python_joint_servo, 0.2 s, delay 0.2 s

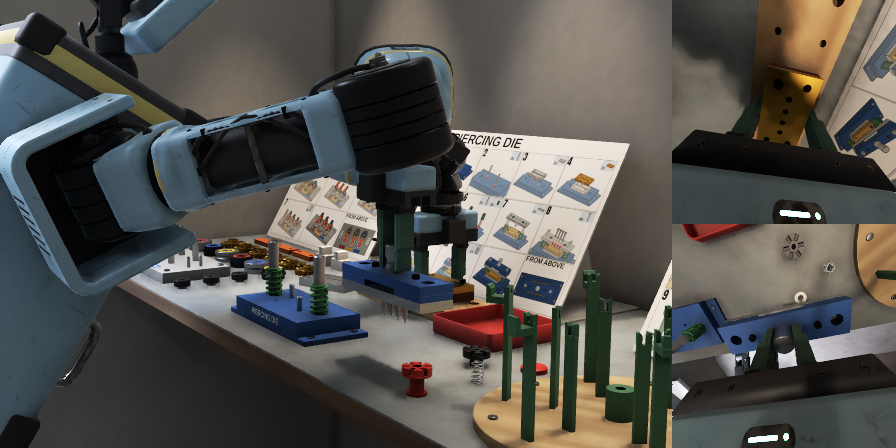R joints 146 54 -100 121 106 -91 61, 437 -237 142, 1 0 -100, 8 -100 0, 24. L joints 122 -5 -90 38 -90 89 -42, 652 2 39, 0 -1 -100, 100 7 0, 56. Torso joints 324. Base. Camera -185 -1345 384, 43 89 -15, 90 -44 0
right.servo_j([2.549, 0.943, -1.747, 2.110, 1.848, -1.584, 1.069])
right.gripper.move(0.024)
left.servo_j([2.127, -0.088, -1.576, 0.669, -1.570, 1.555, -0.742])
left.gripper.move(0.056)
torso.move(0.324)
base.move(0.000, 0.000, 0.000)

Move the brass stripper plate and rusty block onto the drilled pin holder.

right.servo_j([2.559, 0.942, -1.739, 2.109, 1.860, -1.594, 1.072])
right.gripper.move(0.000)
left.servo_j([2.126, -0.077, -1.578, 0.693, -1.572, 1.551, -0.729])
left.gripper.move(0.046)
